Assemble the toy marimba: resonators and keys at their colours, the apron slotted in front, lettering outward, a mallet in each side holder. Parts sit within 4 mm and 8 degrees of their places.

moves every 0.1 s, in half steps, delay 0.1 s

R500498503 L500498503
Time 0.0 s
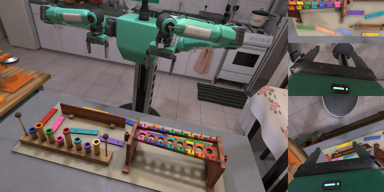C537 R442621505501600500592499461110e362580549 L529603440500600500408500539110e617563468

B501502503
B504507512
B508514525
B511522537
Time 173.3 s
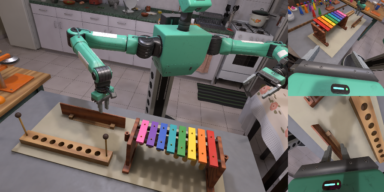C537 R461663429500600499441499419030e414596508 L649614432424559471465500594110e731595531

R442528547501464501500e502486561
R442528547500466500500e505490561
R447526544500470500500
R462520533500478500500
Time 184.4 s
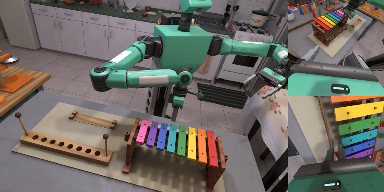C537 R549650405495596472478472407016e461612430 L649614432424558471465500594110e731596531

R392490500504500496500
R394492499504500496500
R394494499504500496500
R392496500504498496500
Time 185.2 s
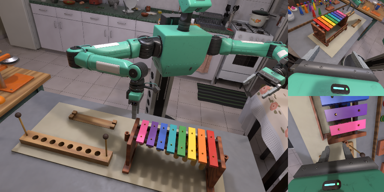C537 R502647405503597477477479405044e424606469 L649614432424559471465501594110e731596531

R395500500504500496500
R394500499504500496500
R394498499504500496500
R395498500504500496500
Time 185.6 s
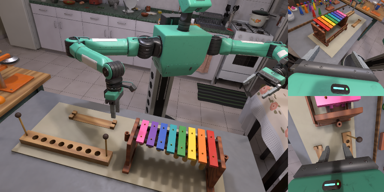C537 R478647405507598481477483404044e417602488 L649614432424559471465501594110e731596531

R395500500504500496500
R395500500504500496500e491494543
R395500500504500496500e493502534
R395500500504500496500
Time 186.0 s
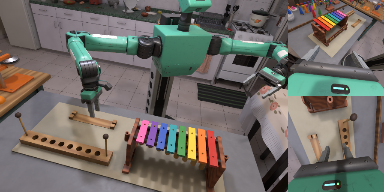C537 R455647404511598484476487404044e414598499 L649614432424559471465500594110e731595531

R395500500504500496500
R395500500504498496500
R395498500504500496500
R395498500503500497500
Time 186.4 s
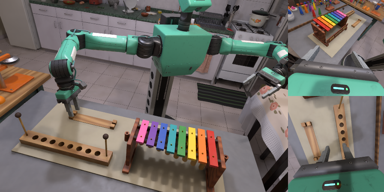C537 R431647404516598487477491403044e414598504 L649614432424559471465501594110e731595531

R395500500503500497500
R395500500504500496500e503512476
R397500499504500496500
R397500499503500497500
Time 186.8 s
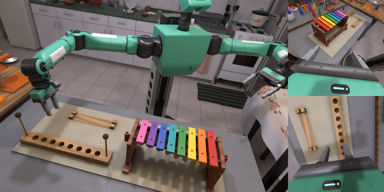C537 R407648404520597489476494403044e414599501 L649614432424559471465501594110e731595531

R397500499503500497500
R397498499503500497500
R408498498503498497500
R419500497
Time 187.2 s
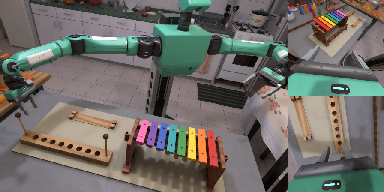C537 R387648404523597491476497403044e417601489 L649614432424559471465501594110e731595531

R438500498503500500500
R457500500
R480498501
hold
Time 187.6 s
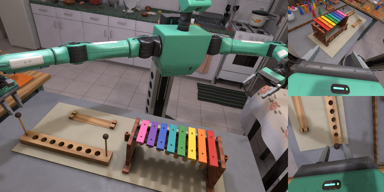C537 R369649403526596493477499403044e424603469 L649614432424559471465500594110e731595531

R500496503
hold
R503498500500500500500
R503510500
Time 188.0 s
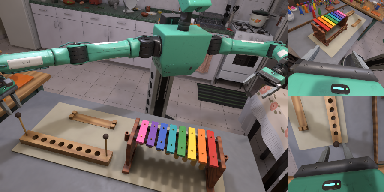C537 R368649404525597494477500403044e425603467 L649614432424559471465501594110e731595531

R506528500
R506540503
R504538504
R502524504
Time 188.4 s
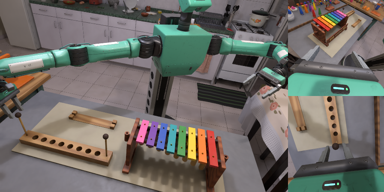C537 R369655403525597494477500403044e425605468 L649614432424559471465500594110e731595531

R503508503
hold
R502496504500500500474
hold
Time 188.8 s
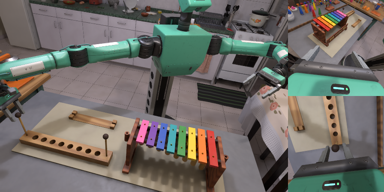C537 R369658403525597494477500403044e424606468 L649614432424559471465500594110e731595531

hold
hold
hold
R503484503
R501464501
